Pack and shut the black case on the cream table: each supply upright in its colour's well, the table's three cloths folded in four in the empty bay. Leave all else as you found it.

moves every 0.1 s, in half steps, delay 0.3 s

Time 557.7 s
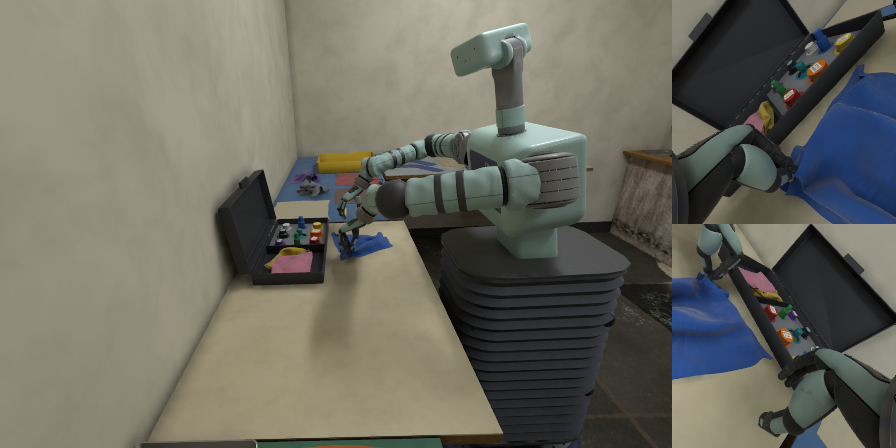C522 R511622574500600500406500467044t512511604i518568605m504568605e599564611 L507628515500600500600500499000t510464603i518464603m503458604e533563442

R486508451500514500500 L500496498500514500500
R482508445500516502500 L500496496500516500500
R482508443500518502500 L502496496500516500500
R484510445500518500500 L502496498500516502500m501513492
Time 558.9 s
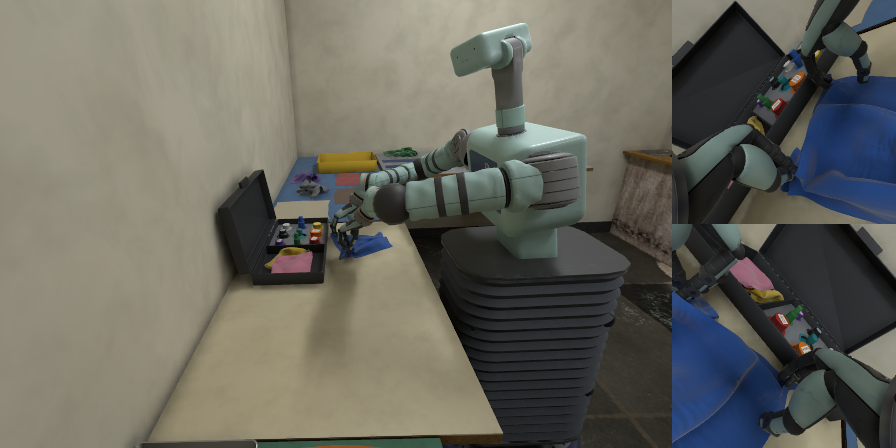C522 R504631553500600500400500492044t512511604i518568605m504568605e585585601 L507628514500600500596500472000t510463603i518464603m503457605e531564435

L502498498
hold
hold
hold
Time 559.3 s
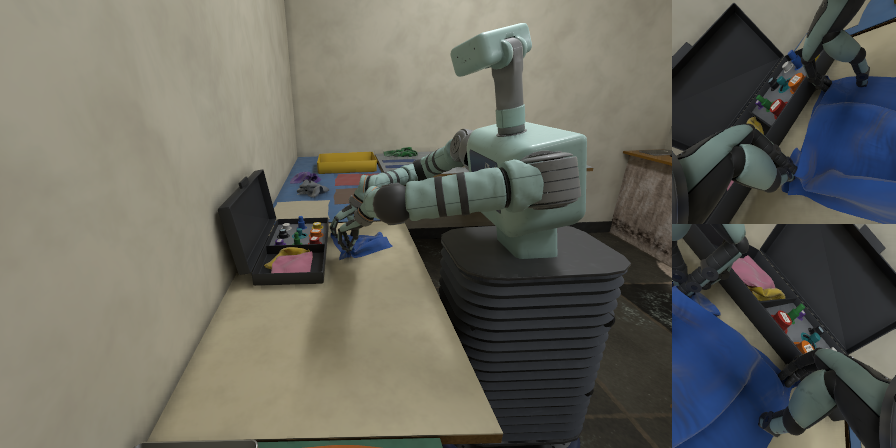C522 R504633553500600500400500492044t512511604i518568605m504568605e586586601 L507628514500600500596500471000t510463603i517464603m503457605e531563435

R502498500
R502500498
hold
R502498498
R502498500
R502500500
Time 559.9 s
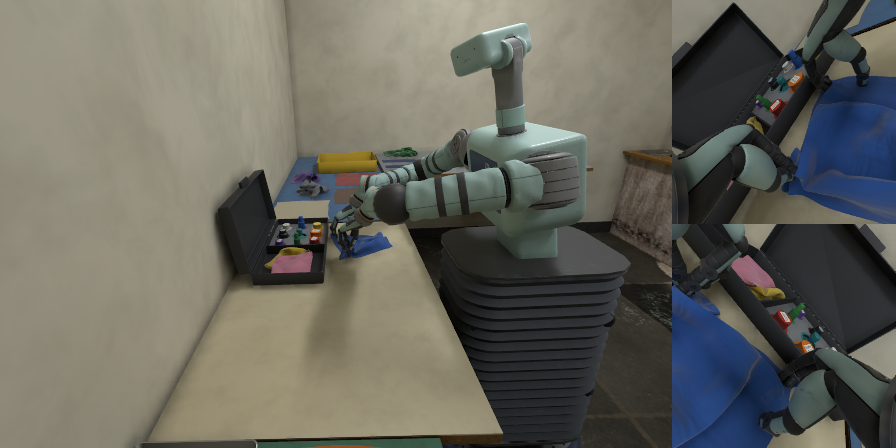C522 R504633553500600500400500492044t512511604i518568605m504568605e586586601 L507628514500600500596500472000t510463603i517464603m503457605e531564435

hold
hold
R502500498m499500500
hold
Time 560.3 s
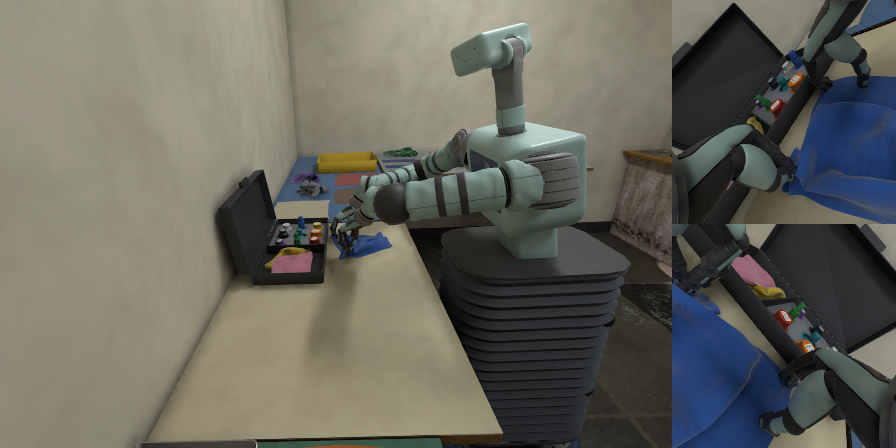C522 R504633553500600500400500492044t512511604i518568605m504568605e586587601 L507628514500600500596500472000t510463603i517464603m503457605e531564435

hold
Rt500503500i499497500m500498500
Rt500505500i499495500m500495500
hold
Rt500504500i500495500m500496500
R502500498t500504500i500495500m500496501
Rt500504500i500495500m500496501
R502502498t500504500i500495500m500496500
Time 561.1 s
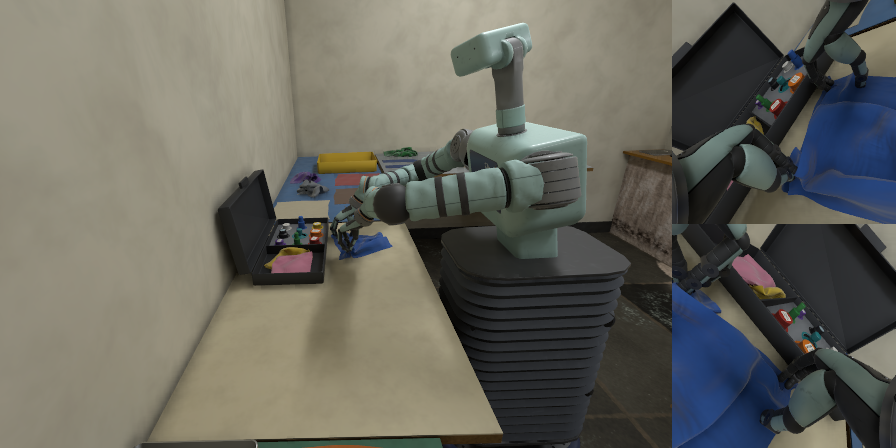C522 R504634553500600500400500492037t513514604i517564605m503564605e586587600 L507628514500600500596500472000t510463603i517464603m503457605e531564435

Rt500504500i500495500m500495500
Rt500504500i500495500m500496500
Rt500504500i500495500m500496500
Rt500505500i500495500m500496501
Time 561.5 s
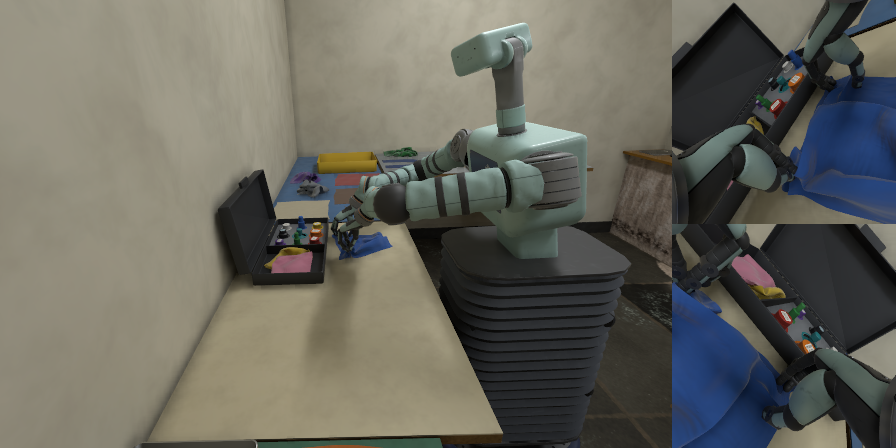C522 R504634553500600500400500492028t513518604i517559605m503560605e586587600 L507628514500600500596500472000t510463603i517464603m503457605e531564435

Rt500505500i500495500m500496501
Rt500505500i500495500m500496500
R504502498t500505500i500495500m500495500 Li496523484
Rt500505500i500495500
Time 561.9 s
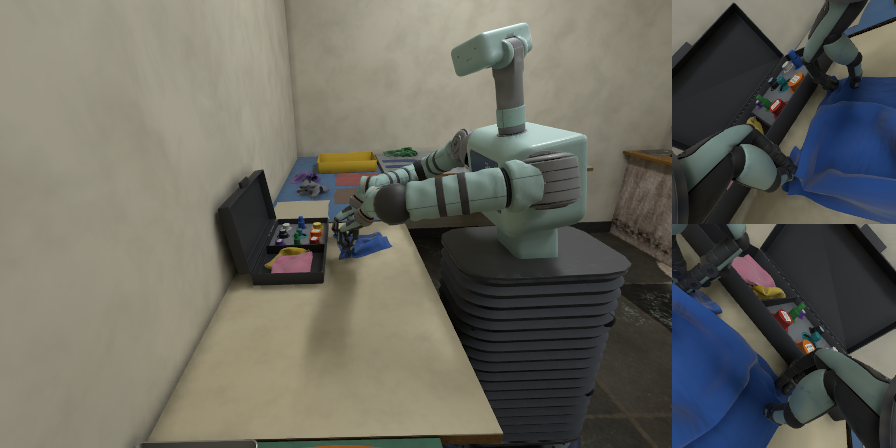C522 R504634553500600500400500492019t513522605i517553605m503554605e586587600 L507628514500600500596500472000t510463603i517464603m503457605e531564435

R502500498t500506500i500494500m500496500
Rt500506500i500494500m500495501
R502502498t500507499i500494499m500495500
Rt500508499i500494498m500495500
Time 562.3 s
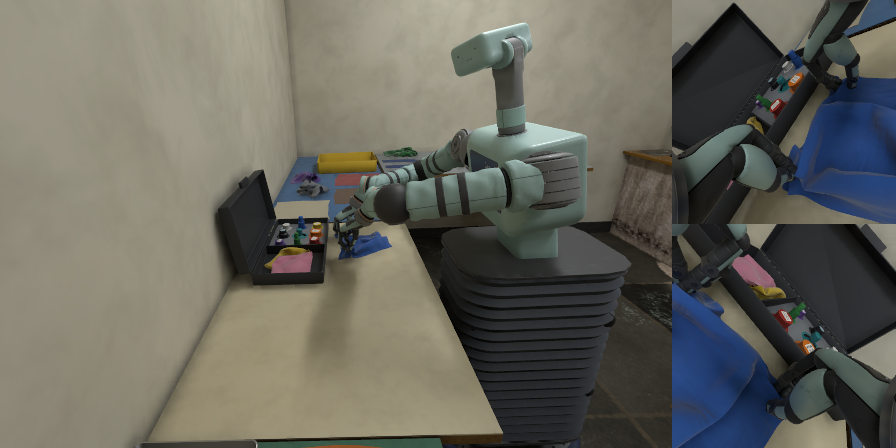C522 R504633553500600500400500492009t512527605i517547606m503549605e586587600 L507628514500600500596500472000t510463603i517464603m503457605e531564435

Rt500506499m500495500
Rt500503499i500498499m500495500
Rt501511497i499494498m501497499
Rt502527489i498483493m501493496
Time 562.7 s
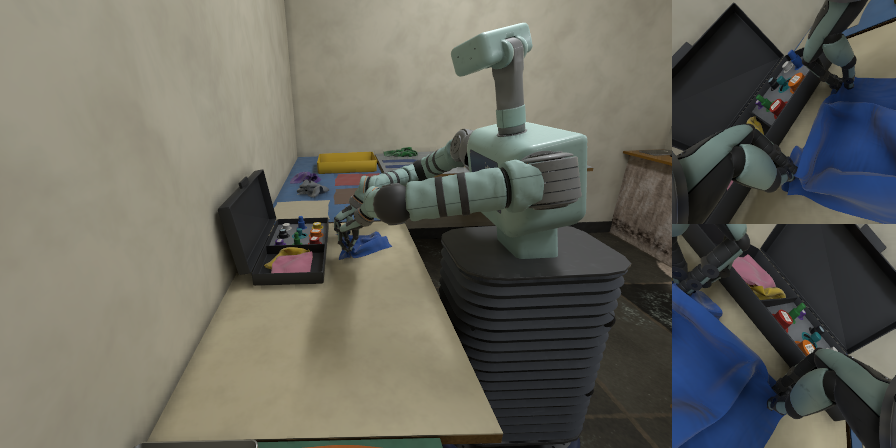C522 R504633553500600500400500492001t513530605i518543606m503544605e586587600 L507628514500600500596500472000t510463603i517464603m503457605e531564435

Rt505539477i497474485m501489492
R502502500t506543472i497471482m501486491
Ri497472482
hold
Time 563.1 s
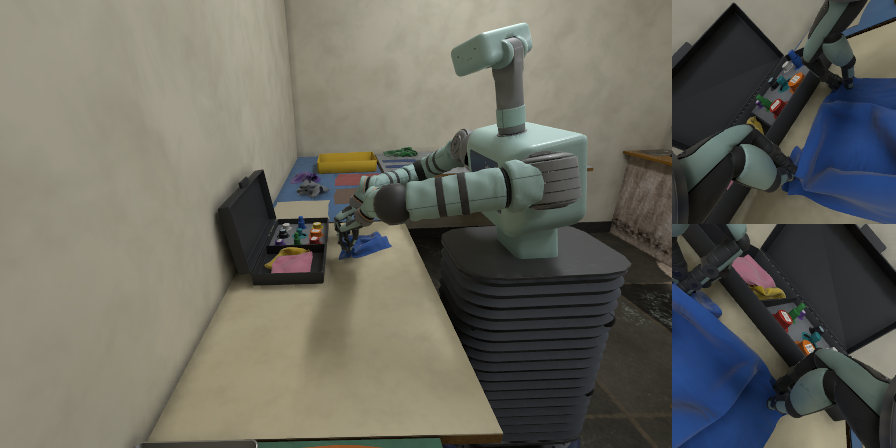C522 R504633553500600500400500492000t513530605i518543606m504542605e586587600 L507628514500600500596500472000t510463603i517464603m503457605e531564435

hold
R502490498 L502486496
R504476498500498500500 L502472494500498500500
R504450496500496502500 L502452490500496500500e494466494
R506428492500496502500 L503432482500494502500
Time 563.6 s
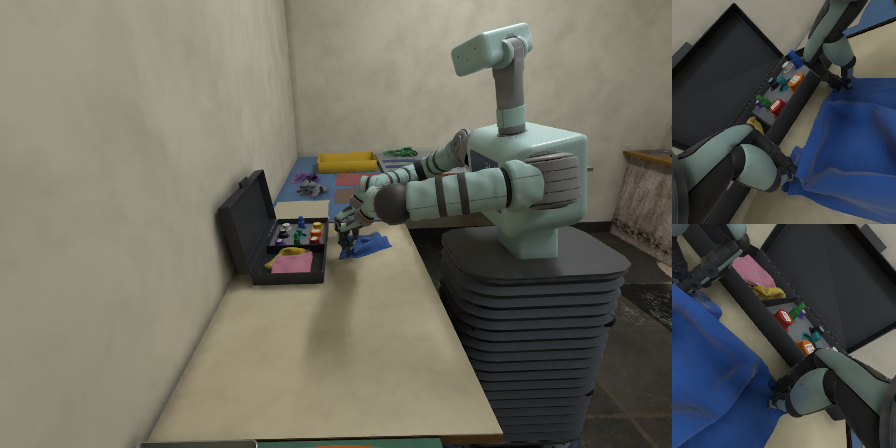C522 R504633553500600500400500492000t513531605i518542606m504543605e586587601 L507628514500600500596500472000t510463603i517464603m503457605e531564435

R509420486500496502500 L503426474500494504500
R509420480500494502500 L501428466502494504500
R505424470500496504500 L500432460502496504500
R504430462500496504500 L500436454500496504500
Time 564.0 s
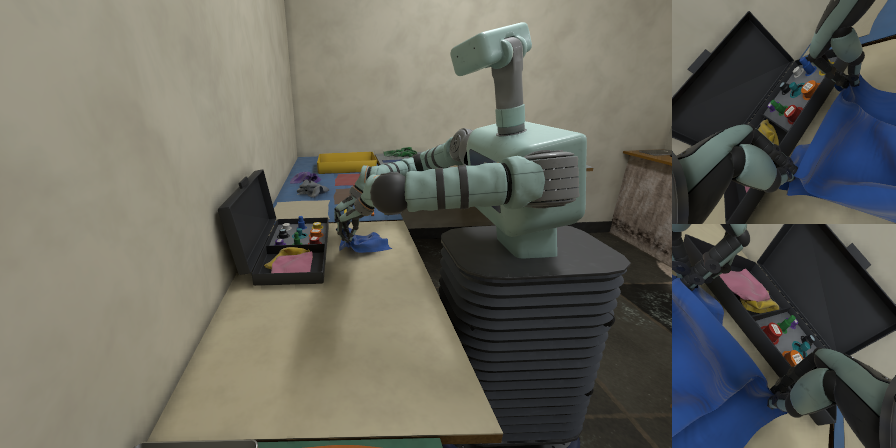C522 R505622552499600500401499489000t513531605i518542606m503543606e585581603 L507617512499600500597501475000t510463603i518464603m503457605e530557433

R504432456500496506500 L500438450500496506500
R506432452500498506500 L502438450500498506500
R506434452500498506500 L502440450502498506500
R504436450498498508500 L500440448502498506500
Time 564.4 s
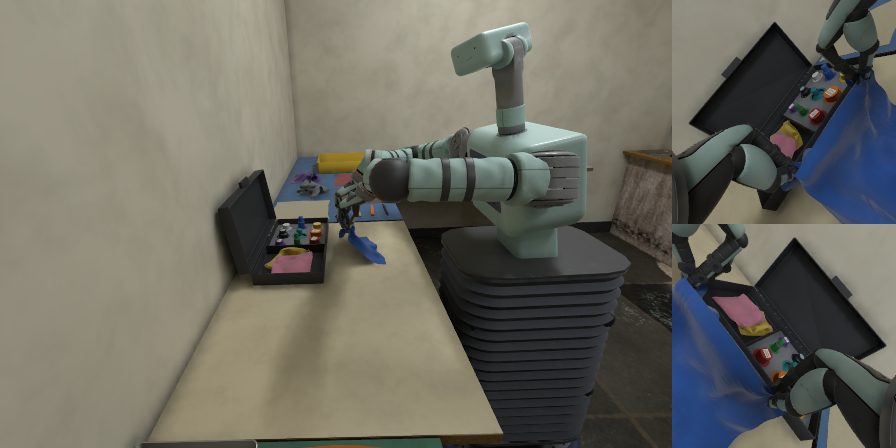C522 R505606545496600500401496486000t513531605i518542605m503543606e581573604 L507603503495600501597505478000t510463603i518464603m503457605e528547425

R504438450498498508500 L500442446500496506500
R504440448500498506500 L500444444500496506500
R502444442500500506500 L502452440500498506500
R503450436500500506500 L501458434500498504500
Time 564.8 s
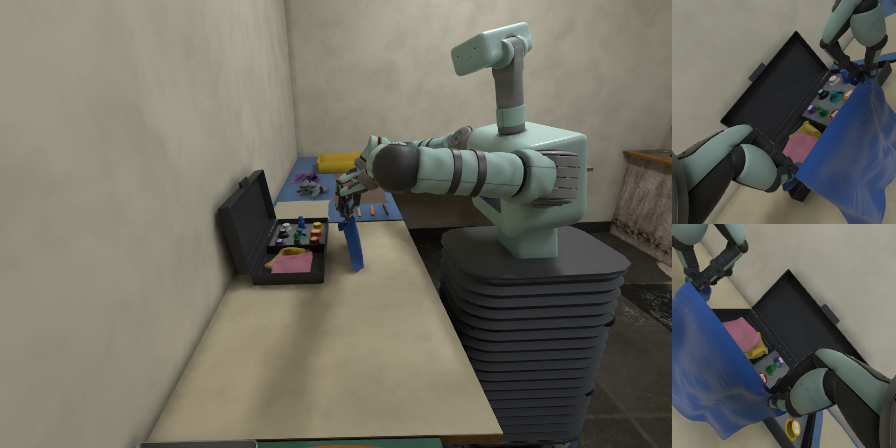C522 R506592535491600498402490485000t513531605i518542605m503543606e572569601 L507590492490599502597510480000t510463603i518464603m503457605e529538413

R503460430 L501468428500498502500
R503470426500500504500e436496445 L501476424500498502500
R501480422 L499482422500500502500
R501484420 L499486424500500502500
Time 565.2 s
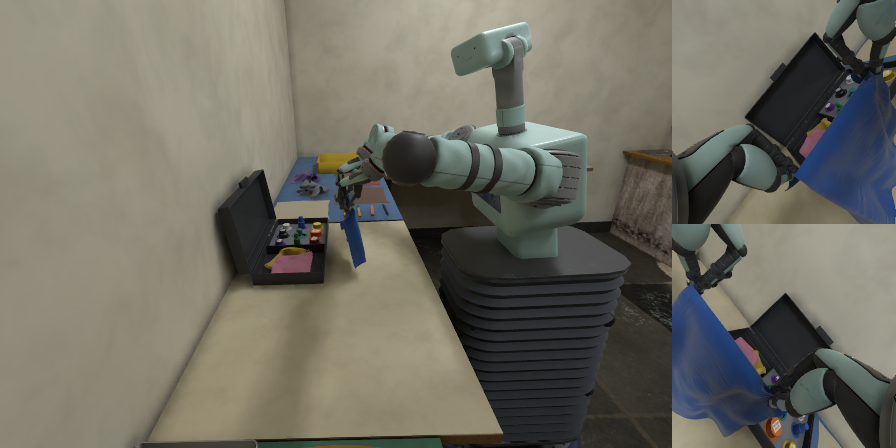C522 R506581522486599498402486485000t513531605i518542605m503544606e560564595 L506580479486599503597514482000t509463603i518464603m503457605e532531401

R501486420498500502500 L501488424
R501486422 L501488424500498502500
R501486422500500502500 L501488424
R501488422500500502500e459490424 L501488424
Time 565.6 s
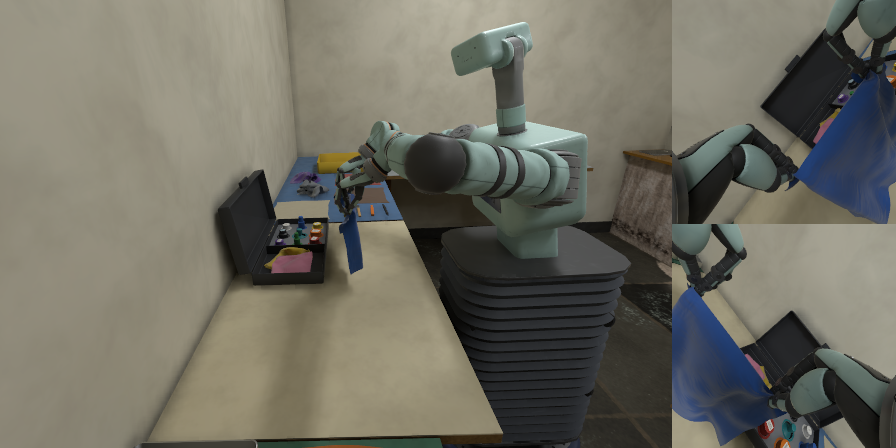C522 R506578505485599498402485485000t513531605i518542605m503544606e546561582 L506577463485599503597516482000t510463603i518464603m503457605e539530384

R503490428e467494431 L501488432498500502500
R502490440498500502500e476494441 L500488444
R502492458e486496457 L500490460
R503496476e493500474 L501494478500498500500
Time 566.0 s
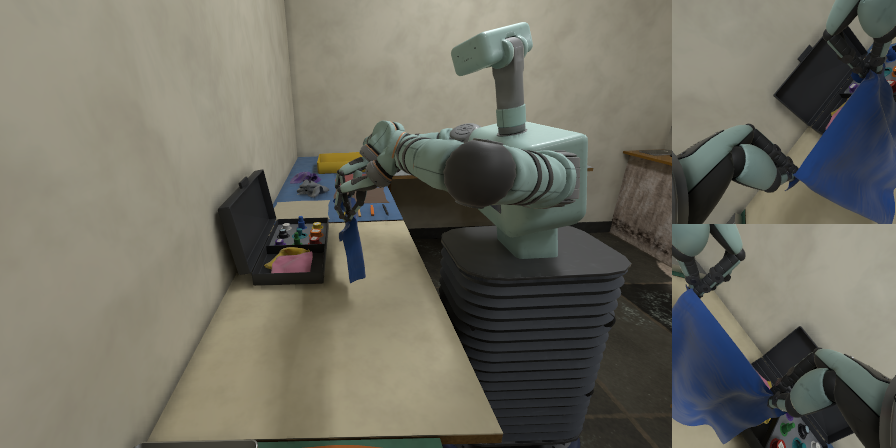C522 R506575490484599498403483485000t513531605i518542605m503544606e536557566 L506575448484599503597517483000t510463603i518464603m503457605e550530369

R502496490e497502486 L502496492
R502496498500500500500e498504494
hold
hold
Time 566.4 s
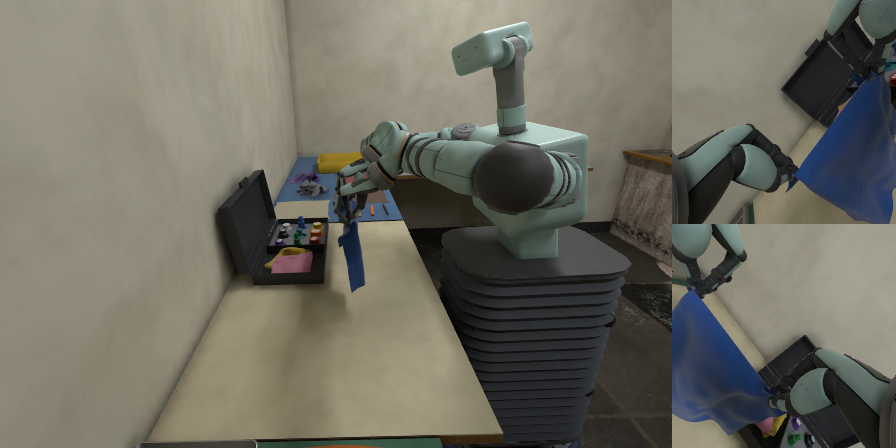C522 R506574480483598498403483485000t513531605i518542605m503544606e533555557 L505574438483598503597517483000t510463603i518464603m503457605e557530361

hold
hold
R504498504 L502498504
L502498506
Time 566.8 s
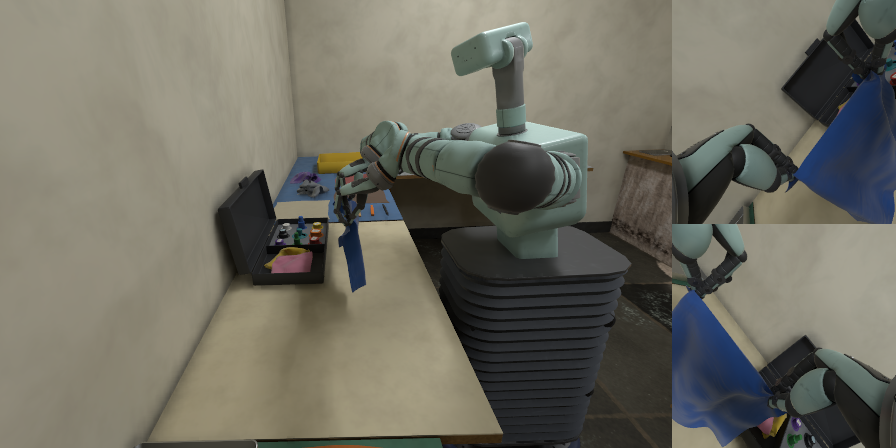C522 R506574480483599498403483485000t513531605i518542605m503544606e532555556 L505574438483599503597517484000t510463603i518464603m503457605e558530361

hold
R502498502
hold
hold
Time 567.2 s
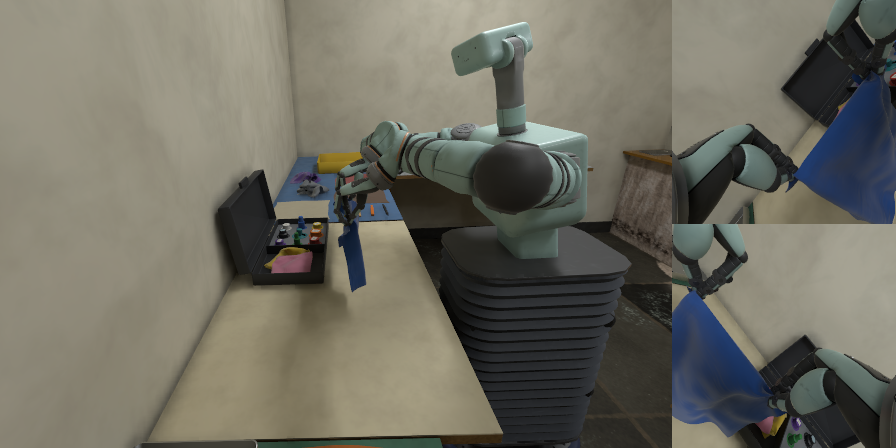C522 R506574480483598498403483485000t513531605i518542605m503544606e533555557 L505574439483599503597517484000t510463603i518464603m503457605e557530362

hold
hold
hold
hold
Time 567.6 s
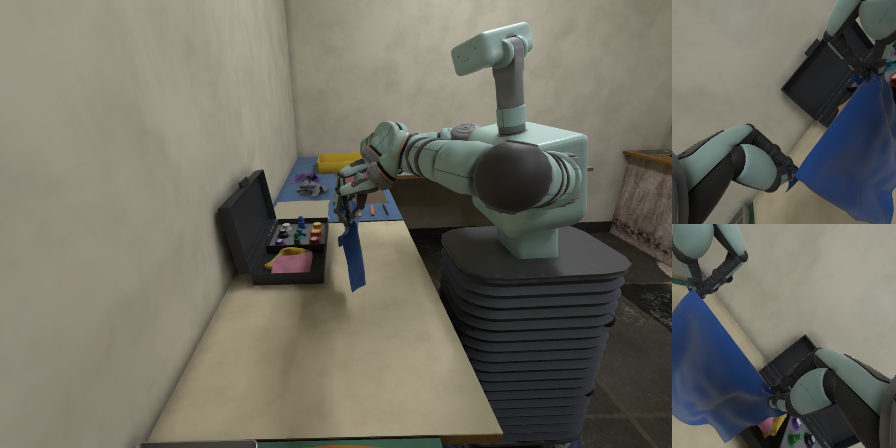C522 R506574480483598498403483485000t513531605i518542605m503544606e533555557 L505574439483599503597517484000t510463603i518464603m503457605e557530362

hold
hold
hold
hold
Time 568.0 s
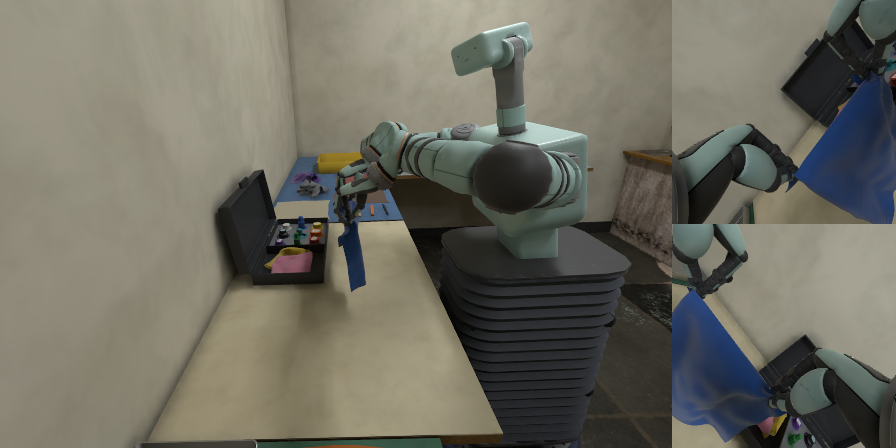C522 R506574480483599498403483485000t513531605i518542605m503544606e533555557 L505574439483599503597517484000t510463603i518464603m503457605e557530362

hold
hold
hold
hold
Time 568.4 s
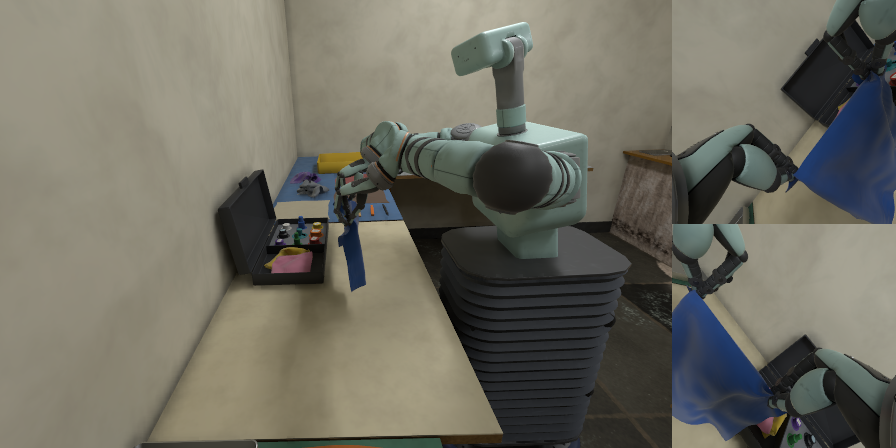C522 R506574480483598498403483485000t513531605i518542605m503544606e533555557 L505574439483599503597517484000t510463603i518464603m503457605e557530362

B500507500
B501521500
B501536499
B501547499
L503500484 B501552499
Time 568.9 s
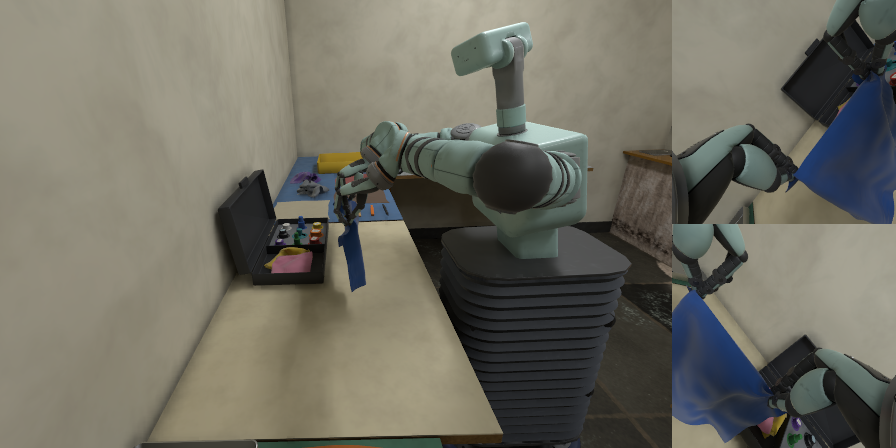C522 R506574480483598497403483485000t513531605i518542605m503544606e533555556 L505574438483599502597517484000t510463603i518464603m503457605e557530360

B501551499
B501543500
B501529500
B501513500
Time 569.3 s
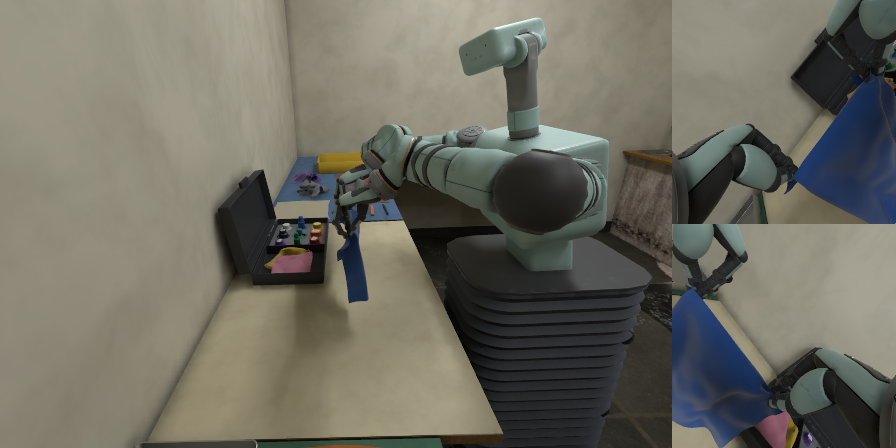C522 R505574464483598498403483486000t513531605i518542605m503544606e532555537 L505574422483599503597517484000t510463603i518464603m503457605e557530341

hold
hold
hold
hold
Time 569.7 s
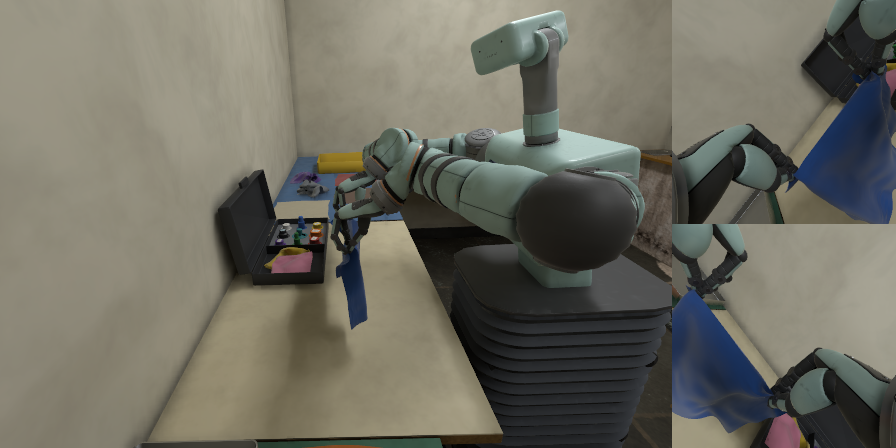C522 R504574446483599498403483486000t513531605i518542605m503544606e532556524 L504574404483598503597517483000t510463603i518464603m503457605e555530329

hold
hold
hold
hold
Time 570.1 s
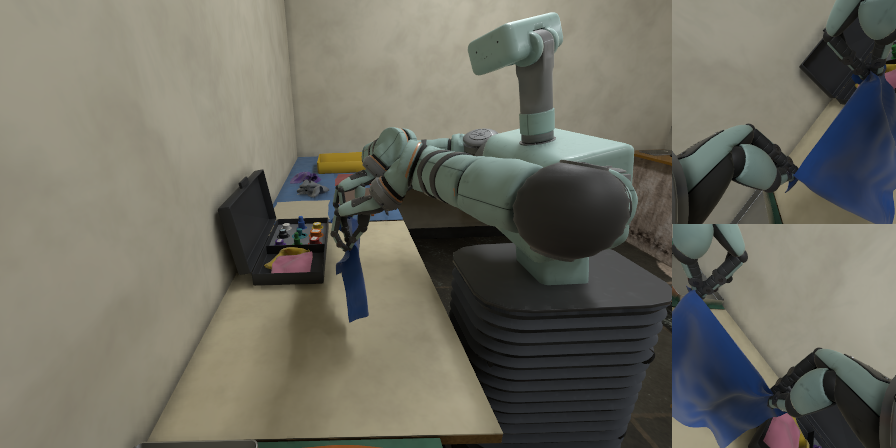C522 R505574448483598498403483486000t513531605i518542605m503544606e532555524 L504574406483599503597517483000t510463603i518464603m503457605e555530329

hold
hold
hold
hold
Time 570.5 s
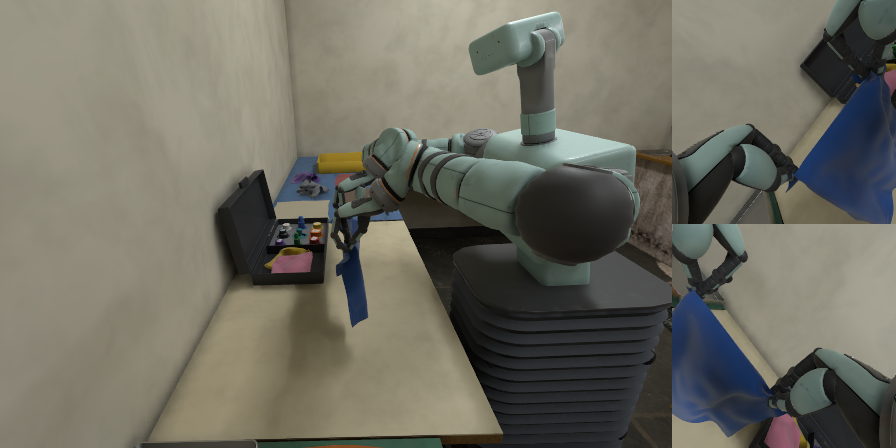C522 R504574447483599498403483486000t513531605i518542605m503544606e532555524 L504574406483599503597517483000t510463603i518464603m503457605e555530329

hold
hold
hold
hold
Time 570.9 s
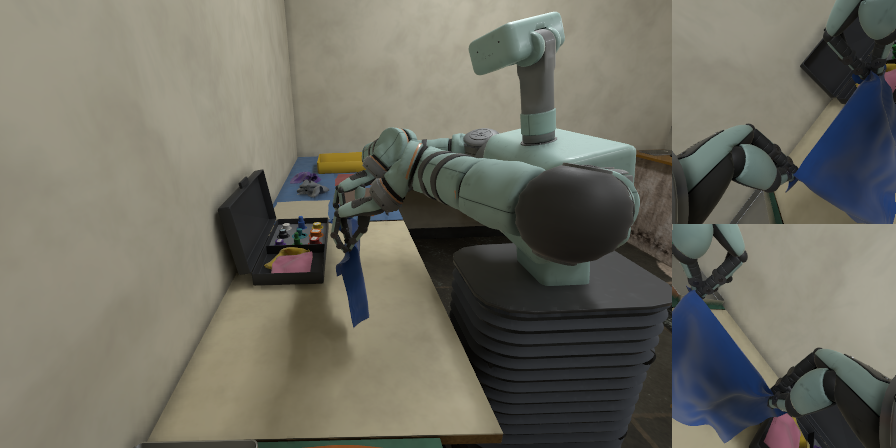C522 R504574447483599498403483486000t513531605i518542605m503544606e532555524 L504574406483599503597517483000t510463603i518464603m503457605e555530329

hold
hold
hold
hold
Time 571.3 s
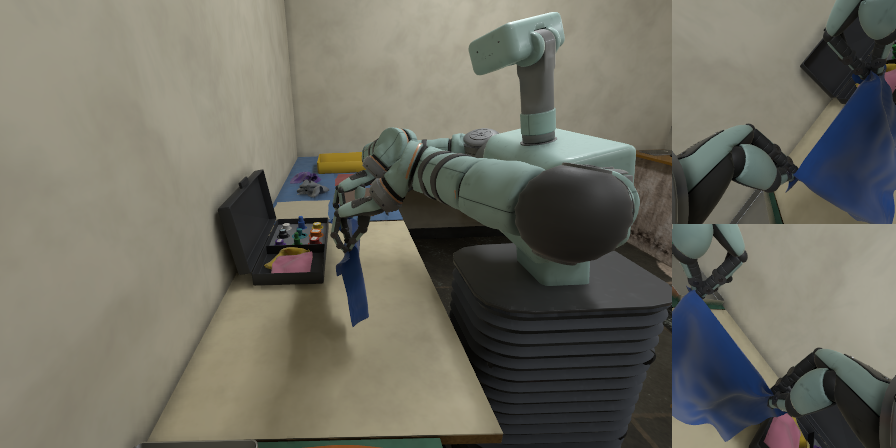C522 R504574448483599498403483486000t513531605i518542605m503544606e532555524 L504574406483599503597517483000t510463603i518464603m503457605e555530329

hold
hold
hold
hold
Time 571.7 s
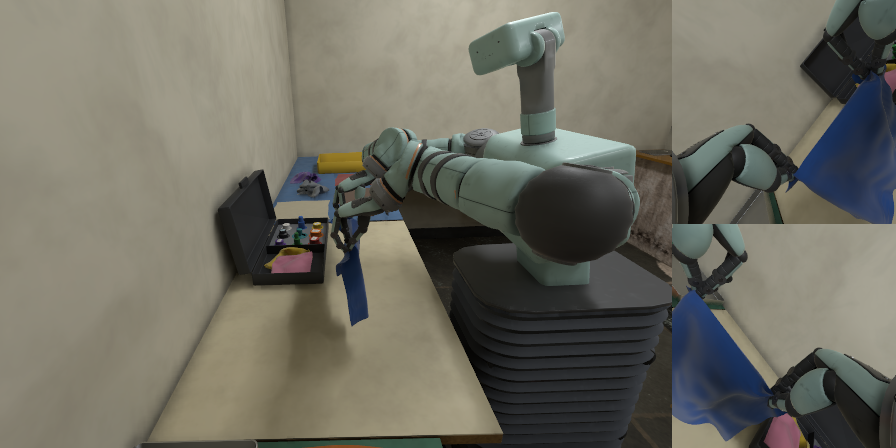C522 R504574448483599498403483486000t513531605i518542605m503544606e532555524 L504574406483599503597517483000t510463603i518464603m503457605e555530329

hold
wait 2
R504504500500500502500 L504504500500498502500
R504514500500500504500 L504514500500498504500
R504530502498502508500 L504530500500496508500
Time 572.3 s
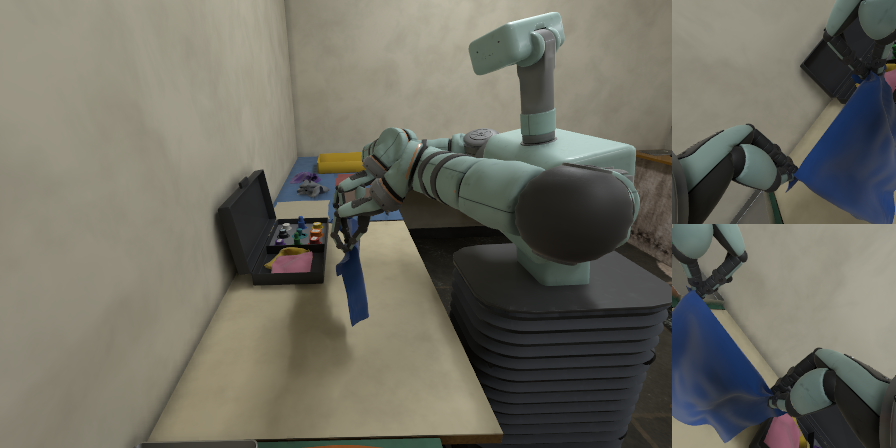C522 R504574448483599498403483486000t513531605i518542605m503544606e532555524 L504574406483599503597517483000t510463603i518464603m503457605e555530329

R504544502498504512500 L504544500502492512500
R504548502497504514500 L504550500501492514500
R504548502497502514500 L502550500501492514500
R498546506499502514500 L498546504502494512500
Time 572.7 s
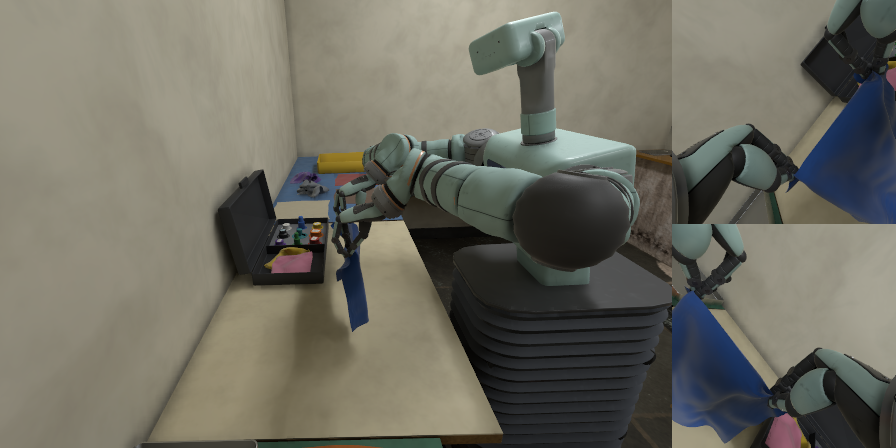C522 R505577447481598498403481486000t513531605i518542605m503544606e532559524 L504576406481598503597519485000t510463603i518464603m503457605e555532329

R488542512500502512500 L488544510502494512500
R477538517498500512500 L477538515502496512500
R471534521498500512500 L471534519502500512500
R467530521500500512500 L467532519502500512500
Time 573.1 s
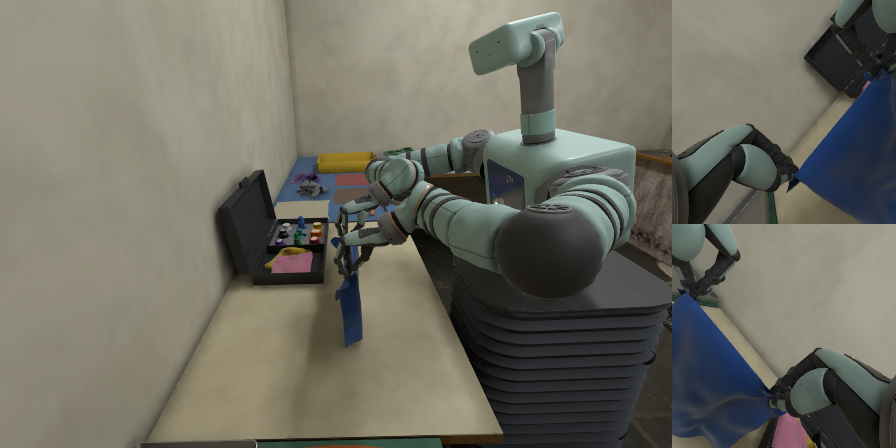C522 R504589448470595497405470489000t513531605i518542605m503544606e535569526 L504589406470595502595530491000t510463603i518464603m503457605e552541329

R465530517500500510500 L467530517502500512500e481530521
R465530515498500510500 L465530515500500510500
R465528513498500510500 L463528513500500510500
R468524511500500508500 L468526511502500508500
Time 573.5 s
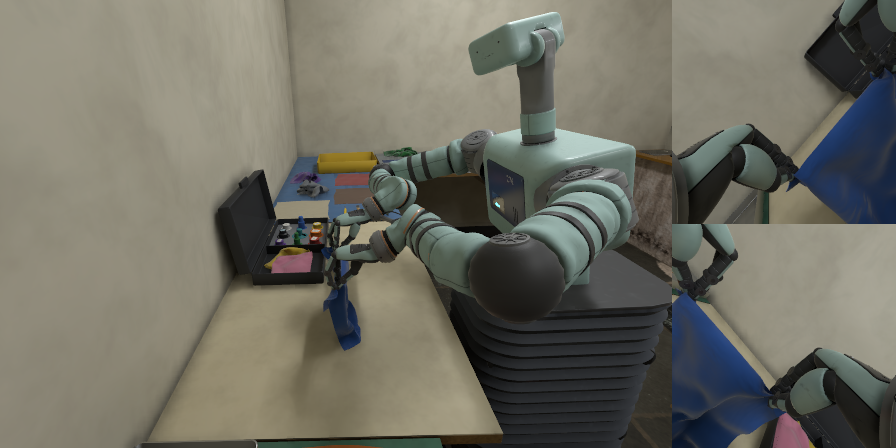C522 R497598452462592496408461490000t513531605i518542605m503544606e538574531 L497598409462592503592538493000t509463603i518464603m503457605e547551333

R472520509500500506500 L472520507502500508500
R482514507498500506500 L482514505
R492508504 L490508504500500504500
R498500502500500502500
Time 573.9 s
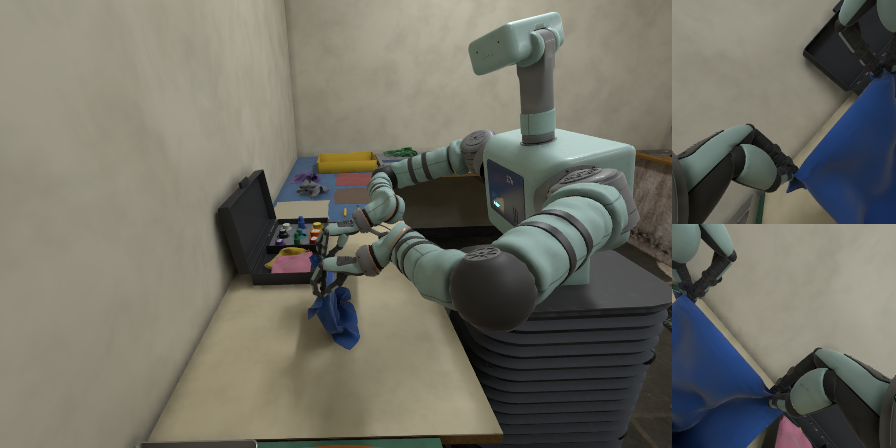C522 R489605454456590495411455490000t513531605i518542605m503544606e540576533 L489605412456590503589544493000t510463603i518464603m503457605e544557338

hold
hold
hold
R502498502
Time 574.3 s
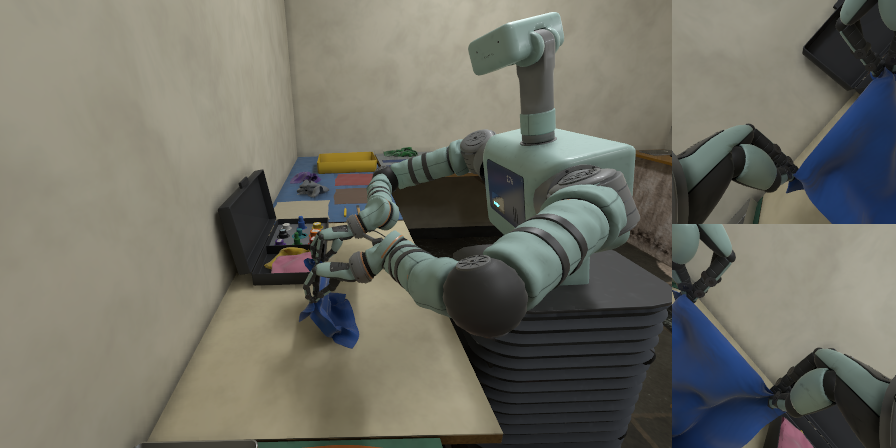C522 R486607455453588495412453490000t513531605i518542605m503544606e540576534 L485607413453588503588547493000t510463603i518464603m503457605e543559339

hold
L502496500
R502496500 L502496498
hold
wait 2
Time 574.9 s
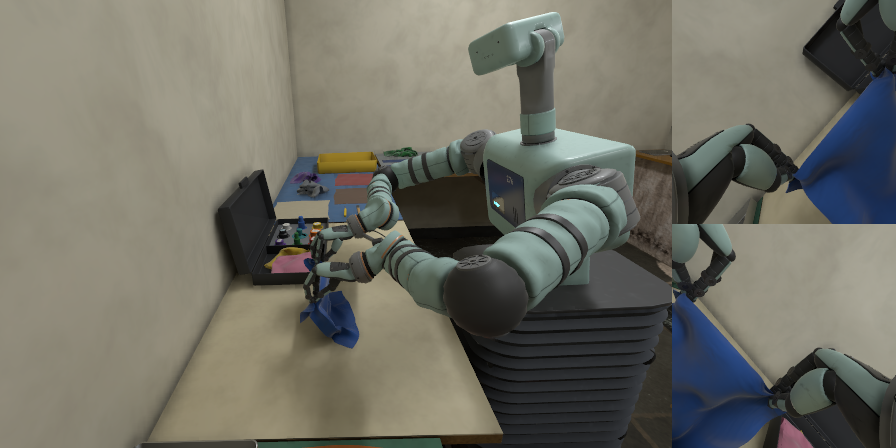C522 R486607455453588495412453490000t513531605i518542605m503544606e541576534 L485607413453588503588547493000t510463603i518464603m503457605e543559339

R496500500 L496500500500500502500
R488506500500500504500e496496496 L488506500500500504500
R476514499500500506500e496498494 L474514499500500506500
R466520499498500508500e496504488 L464520497502500508500
R460522496498500510500e497506486 L460524496502500508500
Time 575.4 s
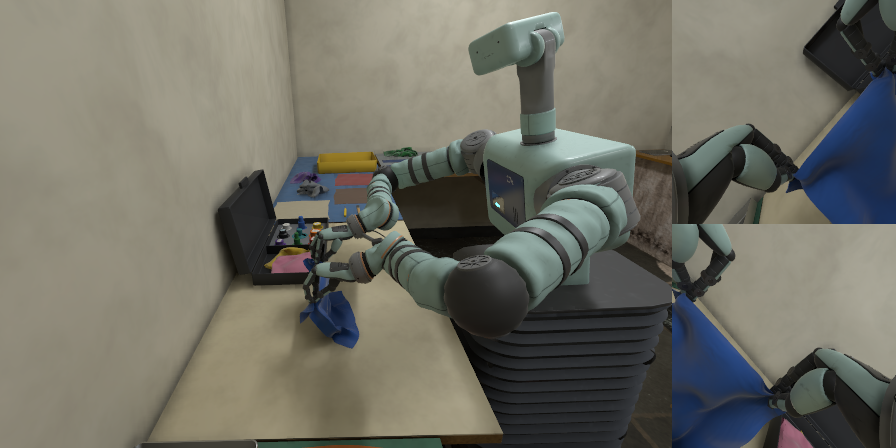C522 R485607455453588495412453490000t513531605i518542605m503544606e540576534 L485607412453588503588547493000t510463603i518464603m503457605e543559339

R460522496500500510500 L460524496502500510500
R458520498500500510500 L460520496502500512500
R460520498500500510500 L460518498502500512500e491516518
R462516498498500512500 L462516498502500510500
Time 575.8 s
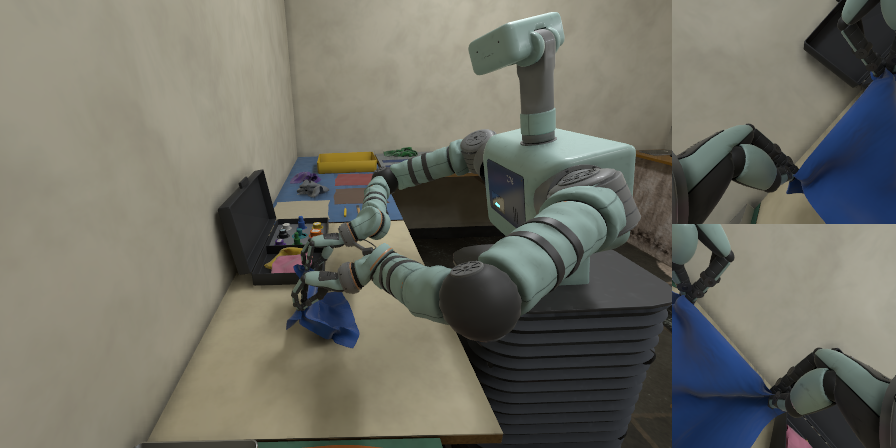C522 R479611455449586494415449491000t513531605i518542605m503544606e540577531 L478611412449586504586551493000t510463603i518464603m503457605e542563341

R468510499498500512500 L466510499502500510500
R478506501500500508500 L478506499500500508500
R488502500500500504500 L488502500500500506500
R496498500
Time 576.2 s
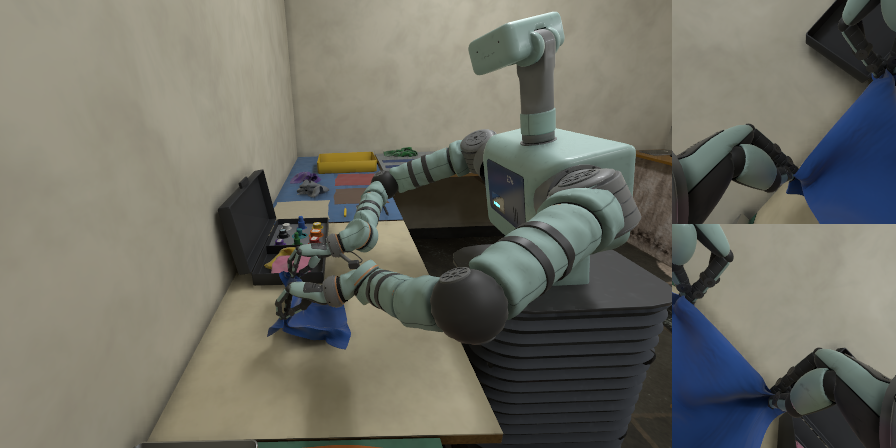C522 R468617454442581493419442491000t513531605i518542605m503544606e539579527 L468617411442581505581558494000t510463603i518464603m503457605e541566344

R500498502500500502500
hold
hold
R502496500
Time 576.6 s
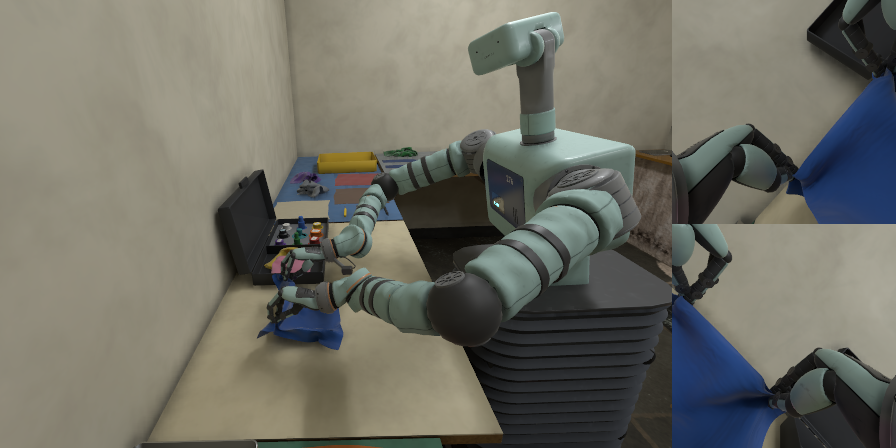C522 R464618454439579493421439491000t512531605i518542605m503544606e539580526 L464618411439579505579561494000t510463603i518464603m503457605e540568346

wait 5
R504500502 L502502500
R506506502500500498500 L504508502500500498500
R508516504500500494500e498496498 L508516504500500494500
R512524506500500490500 L514522507498500490500
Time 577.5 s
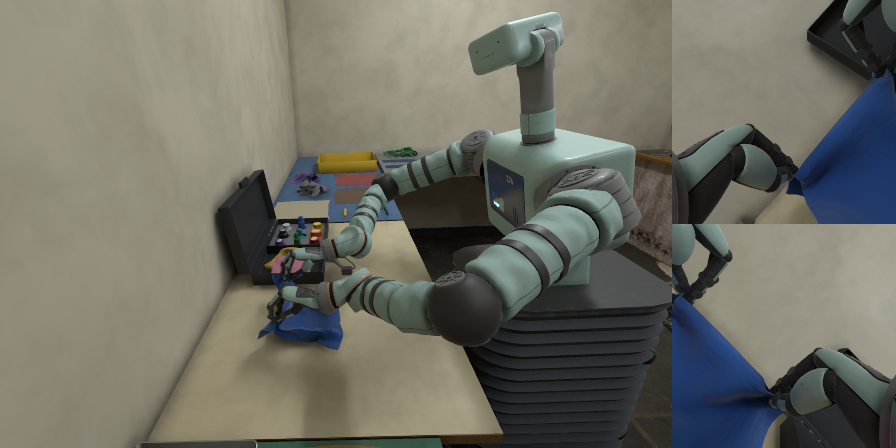C522 R464618454439579493422438491000t512531605i518542605m503544606e539580526 L464618411439579505579562494000t510463603i518464603m503457605e540568346

R516524509501500486500 L518524509498500488500
R522522509503500484500 L520524509499500486500
R522520509503500484500 L522522511499500484500e492496510
R520520511501500484500 L522520511499500484500
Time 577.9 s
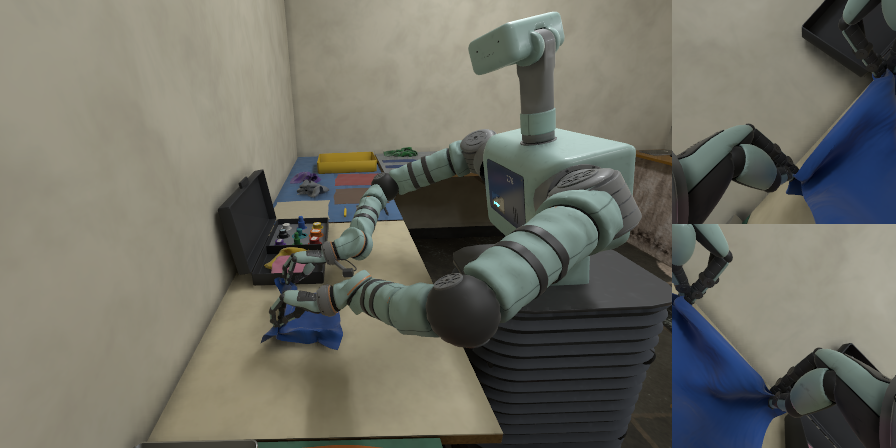C522 R465621454441581493420441491000t512531605i518542605m503544606e539580526 L465621412441581505580559494000t510463603i518464603m503457605e540570347

R518518509501500482500 L518516509499500482500
R514514507503500482500 L512514506499500480500
R508510504503500486500 L508510504499500484500
R506504502500500490500 L506506502500500490500
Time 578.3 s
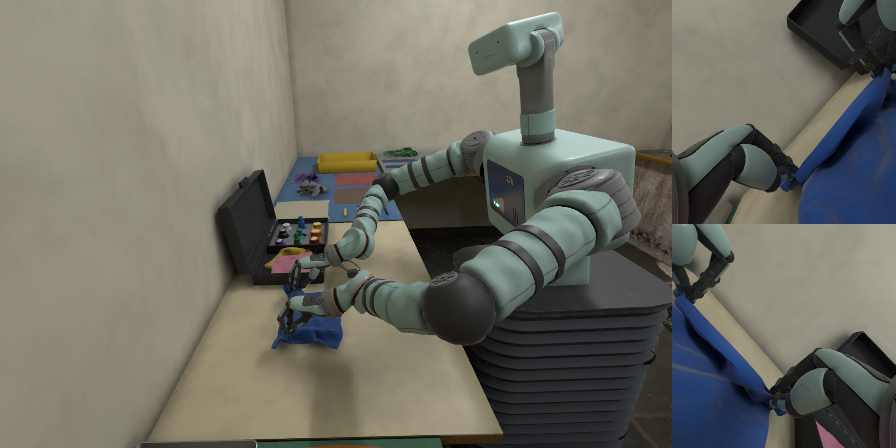C522 R470627456451587494414451490000t512531605i518542605m503544606e540581528 L469628414451587504587550493000t510463603i518464603m503457605e539570348

R504500502500500494500
hold
L502496500
R502496500
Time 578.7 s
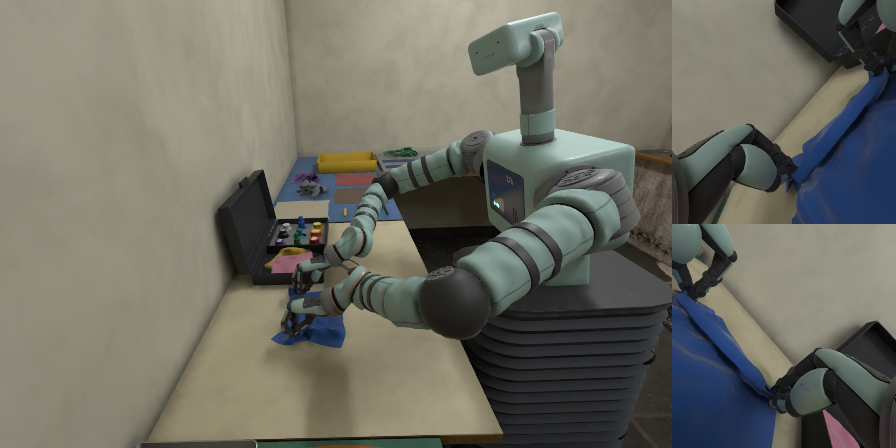C522 R472631457462592495408462490000t513531605i518542605m503544606e539580528 L472631415462593503592538493000t510463603i518464603m503457605e538569350

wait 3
R500496498
hold
R502496500
hold
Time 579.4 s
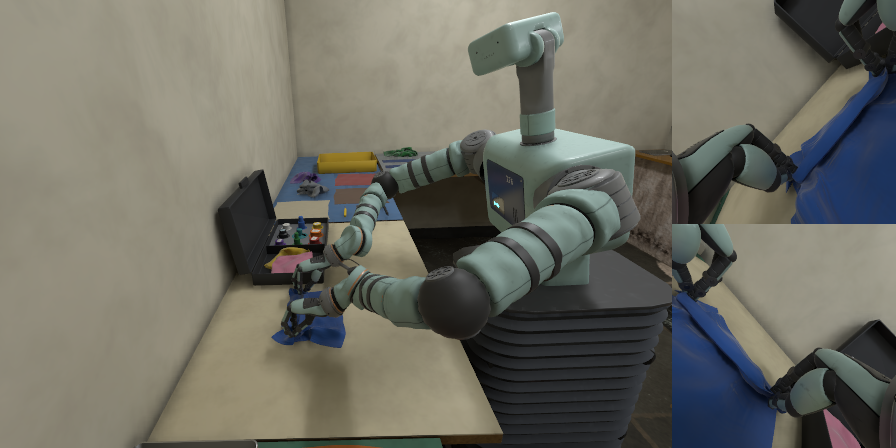C522 R472631457463593496408463490000t513531605i518542605m503544606e539579528 L472631415463593503592538493000t510463603i518464603m503457605e538569350

hold
R496496500500500498500e494490494 L496496500498500498500
R488496500500500494500e490484490 L488496500498500494500
R476498501500500488500e485480481 L478496499498500488500
R464498501503500484500 L468498501499500482500
R460496500503500480500 L462496500499500480500
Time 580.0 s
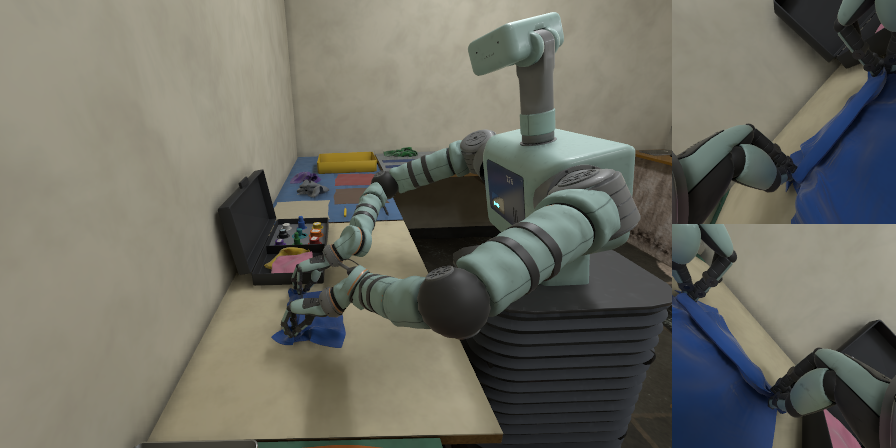C522 R472631457463593496408463490000t513531605i518542605m503544606e539579528 L471631415463593503593537493000t510463603i518464603m503457605e538568350

R460496500503500480500 L462496498499500482500e481472533
R464494501503500484500 L466494499499500484500
R470494501500500488500 L472494501499500486500
R480496501500500490500 L482496499498500490500
